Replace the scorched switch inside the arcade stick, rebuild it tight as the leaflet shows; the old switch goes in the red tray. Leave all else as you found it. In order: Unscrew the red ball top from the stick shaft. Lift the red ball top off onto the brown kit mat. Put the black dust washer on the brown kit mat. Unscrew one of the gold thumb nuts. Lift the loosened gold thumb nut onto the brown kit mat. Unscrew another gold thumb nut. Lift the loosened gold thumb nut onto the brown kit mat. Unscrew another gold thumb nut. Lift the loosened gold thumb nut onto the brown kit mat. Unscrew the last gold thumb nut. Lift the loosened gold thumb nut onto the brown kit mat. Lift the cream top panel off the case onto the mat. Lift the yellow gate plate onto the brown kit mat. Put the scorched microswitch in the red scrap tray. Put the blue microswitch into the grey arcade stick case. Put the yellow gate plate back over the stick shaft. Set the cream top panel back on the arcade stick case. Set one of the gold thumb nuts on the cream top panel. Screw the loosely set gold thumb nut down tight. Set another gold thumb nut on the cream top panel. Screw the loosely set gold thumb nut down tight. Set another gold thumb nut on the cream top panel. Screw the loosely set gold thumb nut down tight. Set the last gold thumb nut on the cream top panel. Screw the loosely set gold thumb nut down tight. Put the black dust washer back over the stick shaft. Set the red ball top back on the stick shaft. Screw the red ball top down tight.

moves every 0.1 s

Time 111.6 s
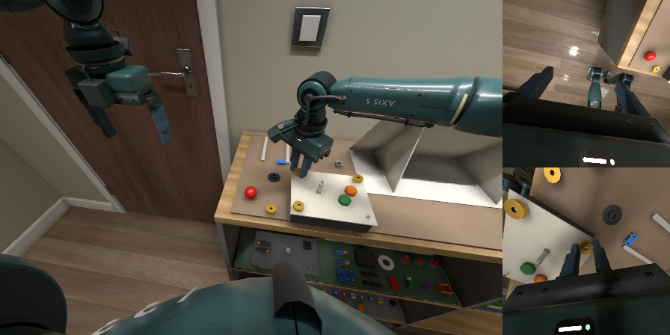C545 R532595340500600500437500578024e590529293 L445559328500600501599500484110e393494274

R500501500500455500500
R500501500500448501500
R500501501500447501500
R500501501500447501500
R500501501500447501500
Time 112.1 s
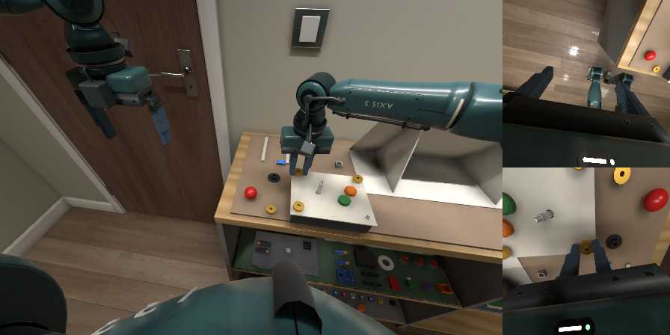C545 R532595340501600500401501490024e590531293 L445559328500600501599500484110e393494274

R500501501500447501500
R499501501500447501500
R499501501500446501500
R499501501500446502500e502501499
R499501500500447502500
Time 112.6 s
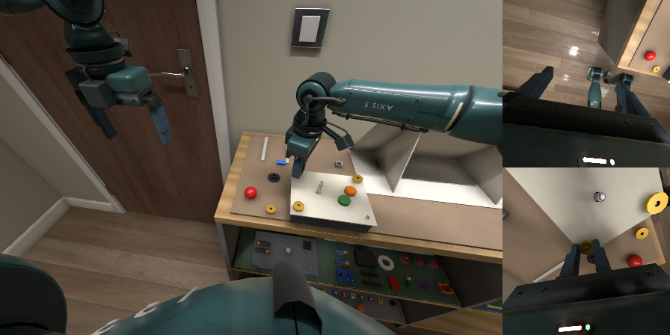C545 R532595340501600500456500410024e591533293 L445559328500600501599500484110e393494274

R499501500500447501500
R499501500500447501500
R499501500500447501500
R499501500499447501500
R499501500499447500500
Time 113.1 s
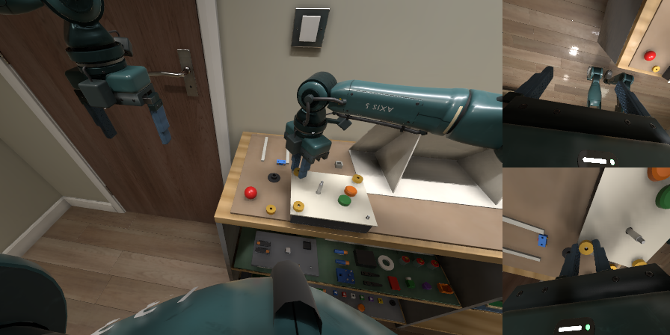C545 R532595340500600500553500415024e591535293 L445559328500600501599500484110e393494274

R499501500500447500500
R499501500500447501500
R499501500499446501500
R499501500500446500500e500501500
R499501500500447500500
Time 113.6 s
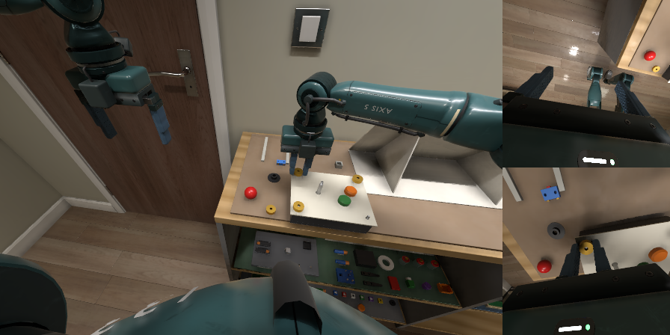C545 R532595340500600500599500490024e591536293 L445559328500600501599500484110e393494274

R499501500500451501500
R500501500500469501500
hold
hold
hold
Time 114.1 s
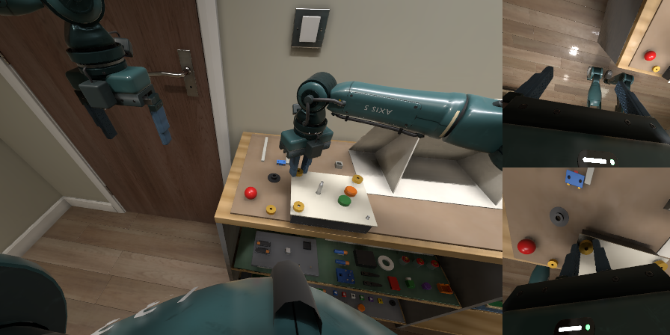C545 R532595340500600500593500537024e591537293 L445559328500600501599500484110e393494274

R500501500500500500514
R500501500500500500508
hold
hold
hold
hold
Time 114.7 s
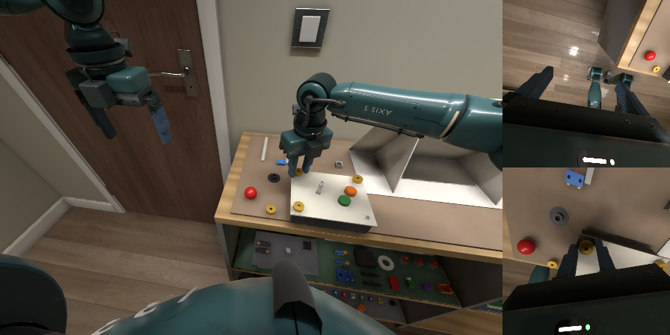C545 R532595340500600500593500537032e591537293 L445559328500600501599500484110e393494274

R500500500500512500500
R500500500500534500500
R500500500500548500500e498496501
R500500500500552500500
R500500500500553500500
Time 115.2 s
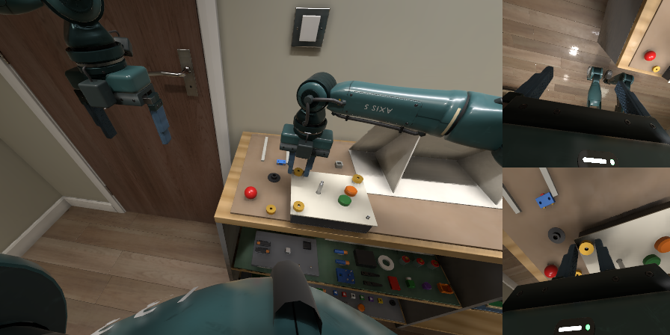C545 R532595340500600500594500465032e591535293 L445559328500600501599500484110e393494274

R500500500500553500500
R500500500500552500500
R500500500500552500500
R500500500500553500500
R500500500500553500500e499494500
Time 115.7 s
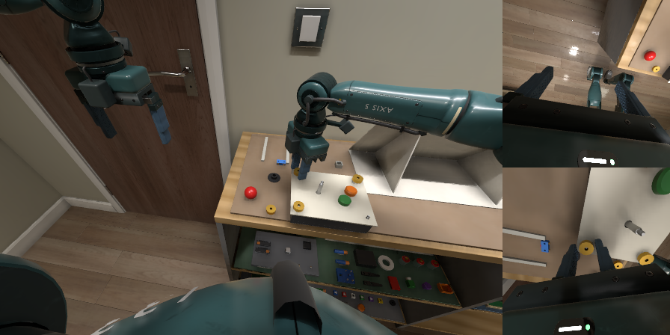C545 R532595340500600500530500404032e591535293 L445559328500600501599500484110e393494274

R500500500500552500500
R500500500500552499500
R500500500500553500500
R500500500500553500500
R500500500500552500500
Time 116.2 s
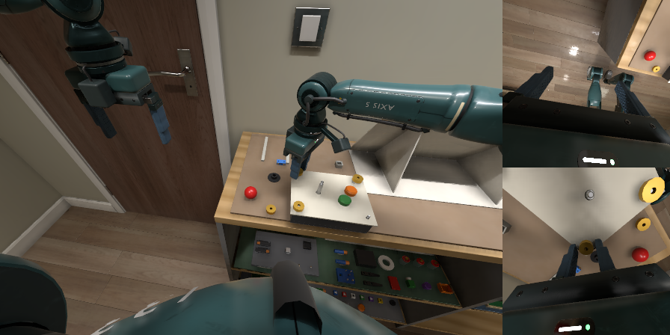C545 R532595340500600500428500431032e591533293 L445559328500600501599500484110e393494274

R500500500500552500500
R500500500500553500500
R500500500500553499500e498494500
R500500500499552499500
R500499500500553500500
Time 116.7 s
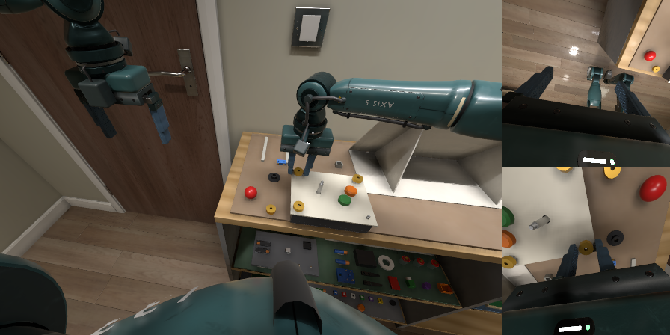C545 R532595340500600500401500514032e590531293 L445559328500600501599500484110e393494274

R500500500500553500500
R500500500500553500500
R500500500500552500500
R500500500500552499500
R500500500499553499500e497493500
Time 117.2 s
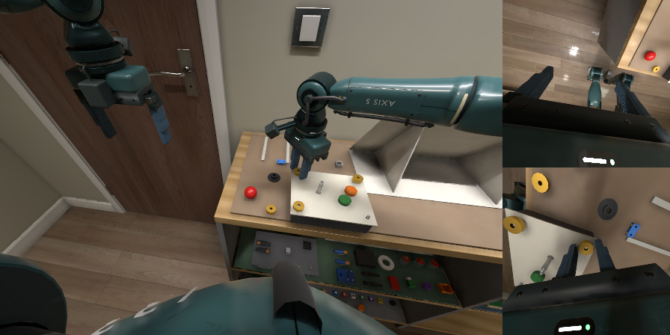C545 R532595340500600500468500595032e590529293 L445559328500600501599500484110e393494274

R500500500500553500500
R500500500500540500500
R500500499500519500500
R500500500
hold
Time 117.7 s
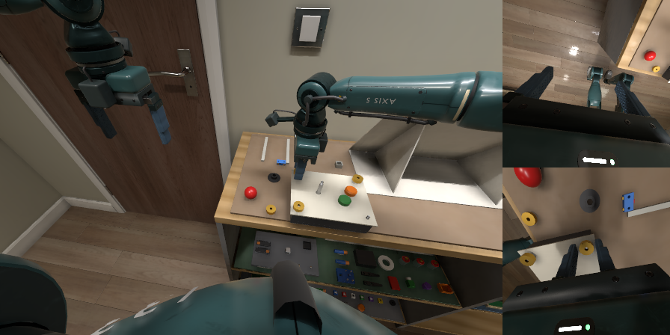C545 R532595340500600500515500599032e590527293 L445559328500600501599500484110e393494274

R500500500500500500488
hold
hold
hold
R500500500500487500500
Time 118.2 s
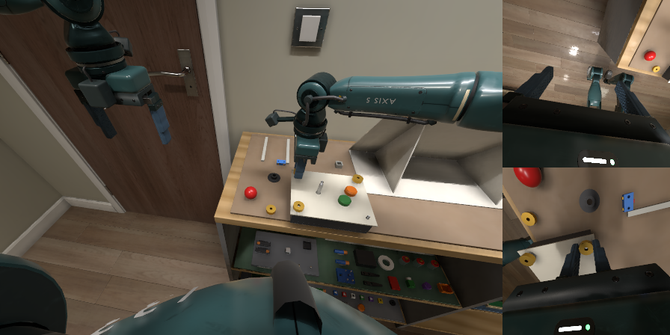C545 R532595340500600500513500599023e590527293 L445559328500600501599500484110e393494274

R500500500500466500495
R500500500500453500500
R500500500500448500500
R500500500500447500500
R500500500500447500500
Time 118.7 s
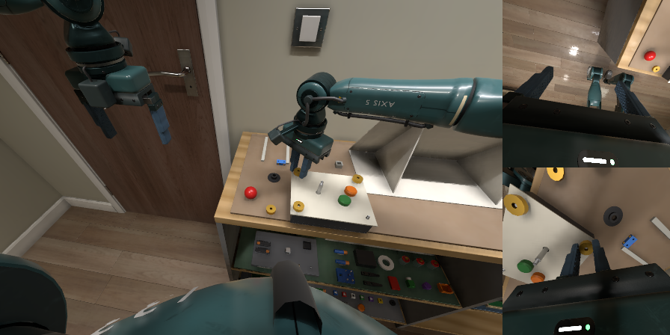C545 R532595340500600500429500570023e590529293 L445559328500600501599500484110e393494274

R500500500500448501500
R500500500500448501500e501502500
R500500501500447500500
R500500501500447500500
R500500501500448500500
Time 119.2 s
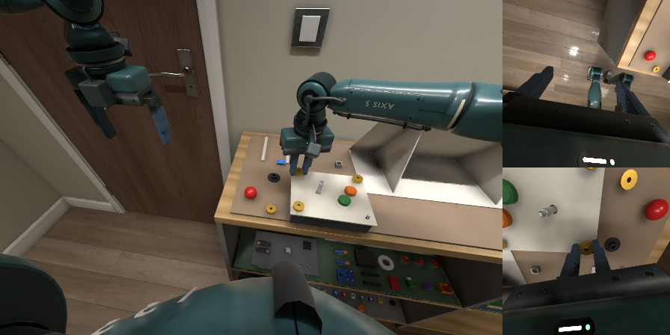C545 R532595340500600500402500478023e591531293 L445559328500600501599500484110e393494274

R500500501500448500500
R499500501500447501500
R499500501500447501500
R499500501500447501500
R499500500500447501500
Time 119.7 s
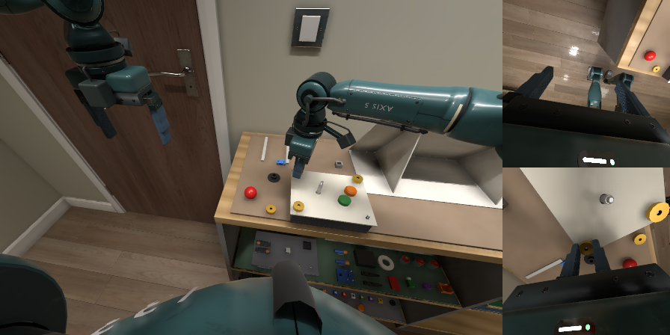C545 R532595340501600500467500406023e591534293 L445559328500600501599500484110e393494274

R499500500500448501500e500499500
R499500500500447501500
R499500500500447501500
R499500500500447501500
R499500500500447500500
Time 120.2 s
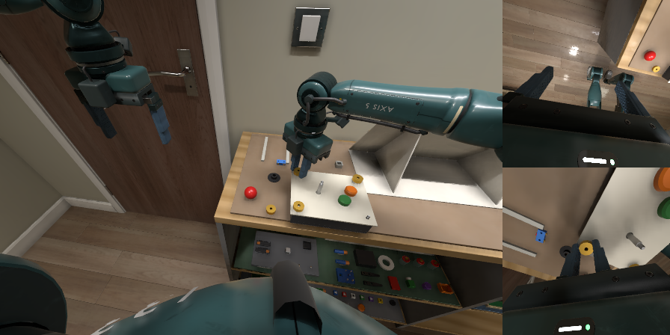C545 R532595340500600500562500422023e591534293 L445559328500600501599500484110e393494274

R499500500500448500500
R499500500500448501500
R499500500499447501500
R499500500500447500500
R499500500500447500500
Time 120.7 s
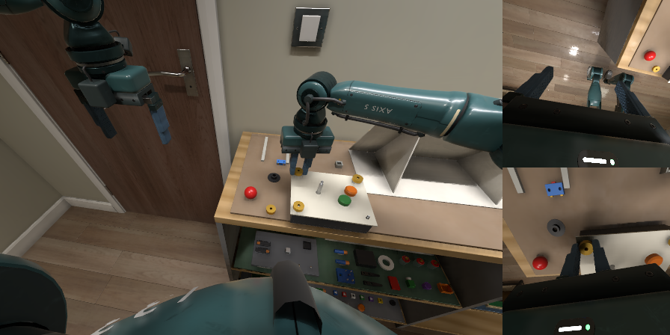C545 R532595340500600500600500500023e591536293 L445559328500600501599500484110e393494274

R500500500500459500500
R500500500500481500500
hold
hold
R500500500500500500514
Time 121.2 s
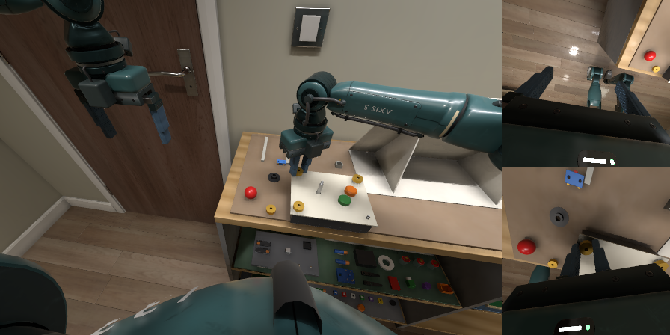C545 R532595340500600500593500536023e591537293 L445559328500600501599500484110e393494274

R500500500500500500509
hold
hold
R500500500500504500500
R500500500500522500500e501496499
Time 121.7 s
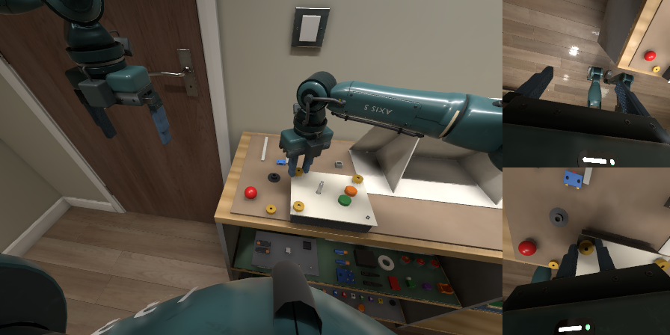C545 R532595340500600500595500530032e591537293 L445559328500600501599500484110e393494274

R500500500500542500500
R500500500500551500500
R500500500500552500500
R500500500500552500500
R500500500500553500500
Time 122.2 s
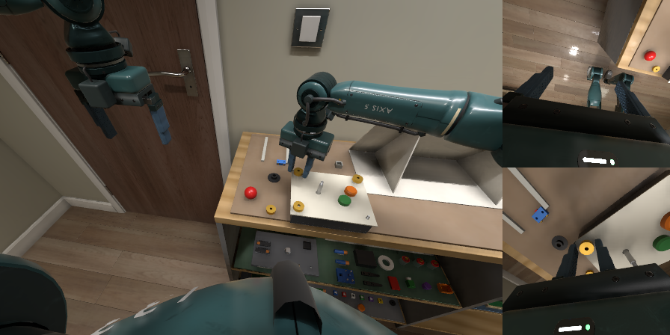C545 R532595340500600500579500439032e591536293 L445559328500600501599500484110e393494274

R500500500500553500500
R500500500500553500500e499494500
R500500500500552500500
R500499500500552500500
R500500500500553500500
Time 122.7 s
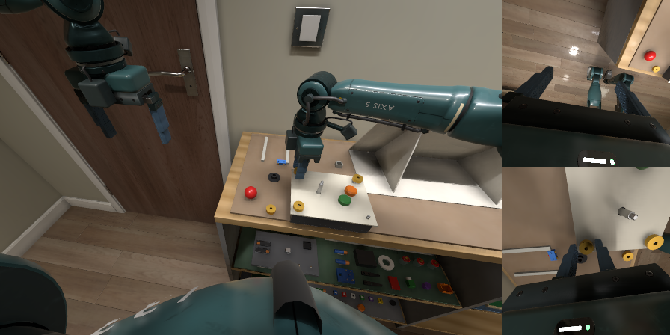C545 R532595340500600500490500400032e591533293 L445559328500600501599500484110e393494274

R500500500500553499500
R500500500500552499500
R500500500500553500500
R500500500500553500500
R500500500500552500500
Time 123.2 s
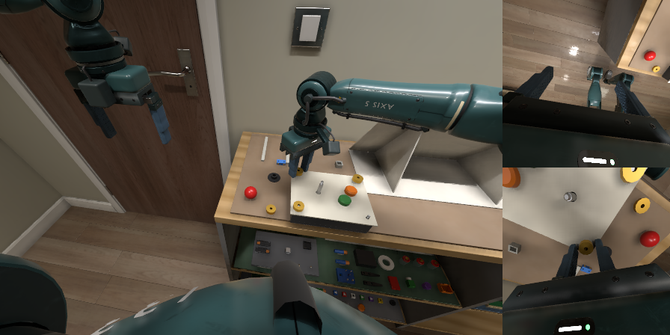C545 R532595340500600500411500455032e591532293 L445559328500600501599500484110e393494274

R500500500500552500500e499494500
R500500500500553500500
R500500500500553500500
R500500500500552500500
R500500500500552500500
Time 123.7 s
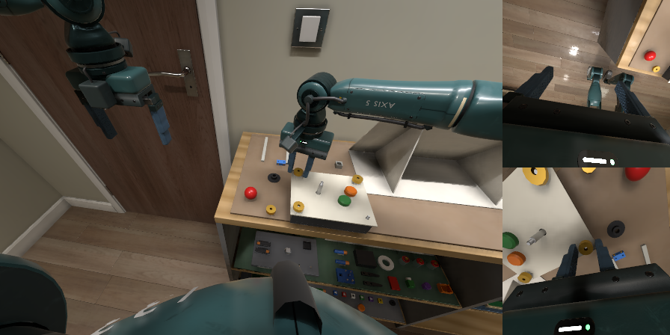C545 R532595340500600500414500551032e591530293 L445559328500600501599500484110e393494274

R500500500500553499500
R500500500499553499500
R500500500500553500500e497492500
R500500500500553500500
R500499500500549500500
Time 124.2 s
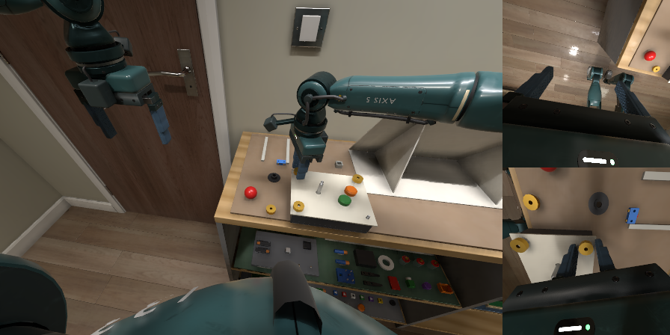C545 R532595340500600500498500600032e590527293 L445559328500600501599500484110e393494274

R500500500500530500500
hold
R500500500500501500500
R500500500500500500488
hold
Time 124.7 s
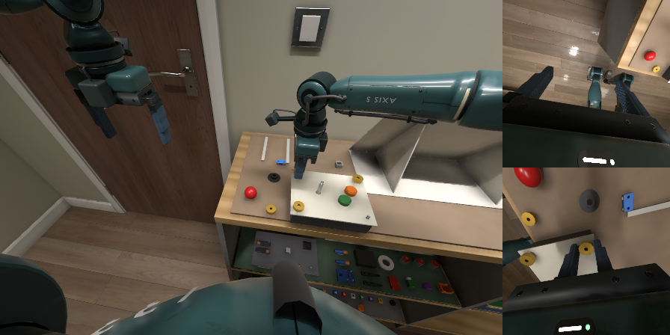C545 R532595340500600500515500599024e589526293 L445559328500600501599500484110e393494274

hold
hold
R500500500500496500500
R500500500500477500494
R500500500500458500500
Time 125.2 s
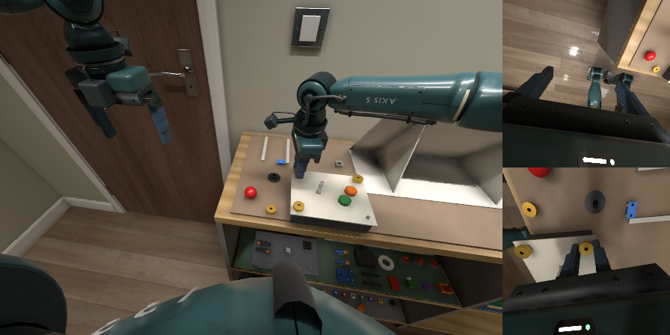C545 R532595340500600500491500600024e590527293 L445559328500600501599500484110e393494274

R500500500500449500500
R500500500500447500500
R500500500500448500500
R500500500500448501500
R500500500500447501500
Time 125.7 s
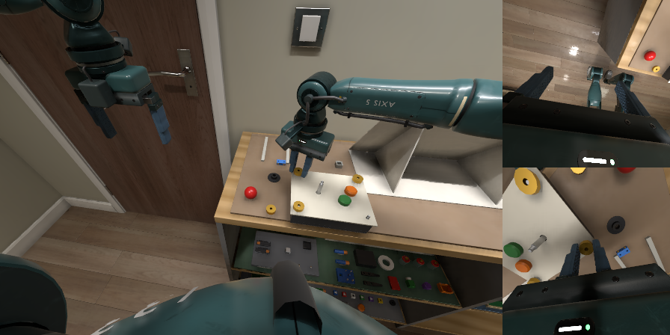C545 R532595340500600500411500546024e590530293 L445559328500600501599500484110e393494274

R500500501500447500500
R500500501500448500500
R500500501500448501500
R500500501500447501500e500499500
R499500501500447501500
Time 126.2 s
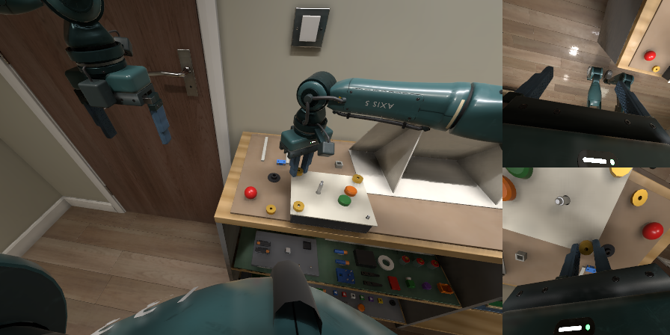C545 R532595340500600500409500459024e591532293 L445559328500600501599500484110e393494274

R499500501500447501500
R499500501500447501500
R499500500500447501500
R499500500500448501500
R499500500500447501500
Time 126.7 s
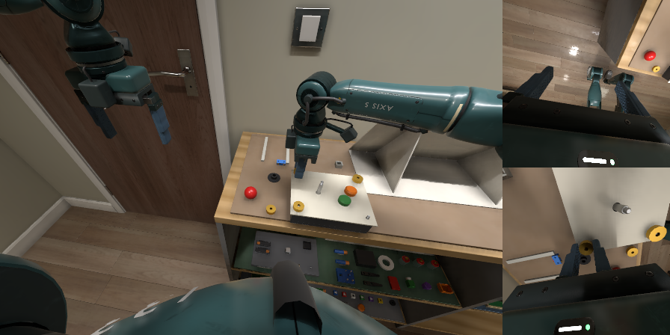C545 R532595340501600500496500400024e591534293 L445559328500600501599500484110e393494274

R499500500500447501500
R499500500500447501500
R499500500500447501500
R499500500500448501500
R499500500500448501500
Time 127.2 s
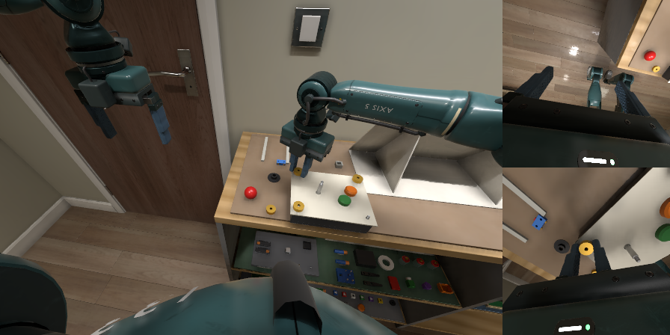C545 R532595340500600500582500443024e591536293 L445559328500600501599500484110e393494274

R499500500500447500500e498499501
R499500500500447500500
R499500500500447501500
R500500500500451501500
R500500500500470500500
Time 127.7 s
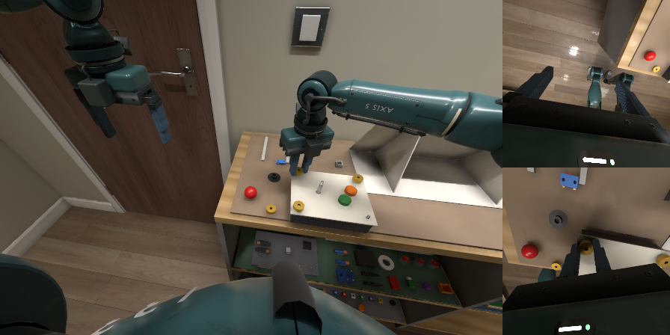C545 R532594340500600500594500533024e591536293 L445559328500600501599500484110e393494274

R500500500500489500500
hold
hold
R500500500500501500515
R500500500500501500508
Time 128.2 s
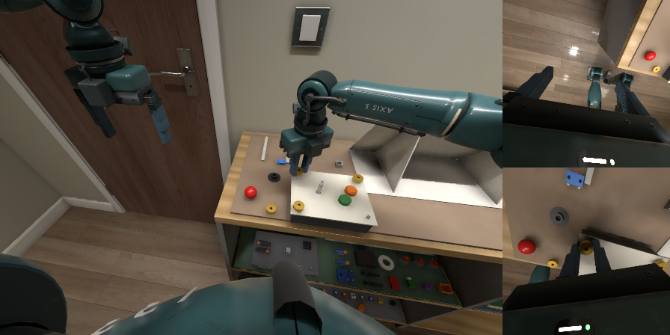C545 R532594340500600500593500536028e591536293 L445559328500600501599500484110e393494273

R500500500500500500500
hold
R500500500500504500500
R500500500500522500500
R500500500500542500500
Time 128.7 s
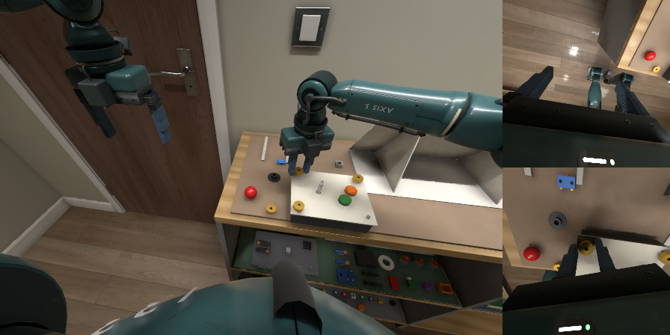C545 R532594340500600500599500514032e591536293 L445559328500600501599500484110e393494274

R500500500500551500500
R500500500500552500500e498495501
R500500500500553500500
R500500500500553500500
R500500500500552500500
